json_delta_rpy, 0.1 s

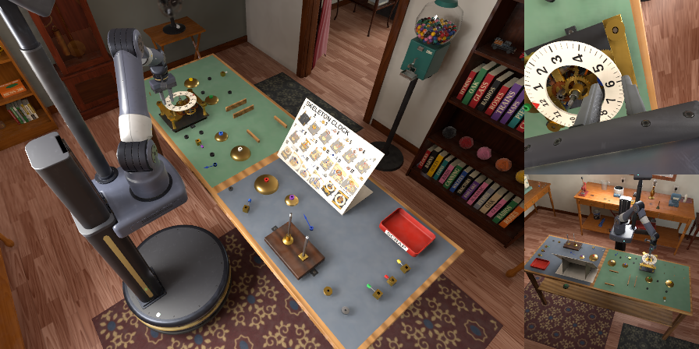R 349 418 148, 0 -1 -100, -100 2 0, 29. Base. Camera -60 -873 1099, 39 51 -77, 79 -61 -1

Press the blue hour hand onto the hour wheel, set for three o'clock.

{"arm": {"position": {"x": 0.2, "y": -20.2, "z": -1.8}, "rotation": {"roll": -0.1, "pitch": 0.0, "yaw": -0.8}}}
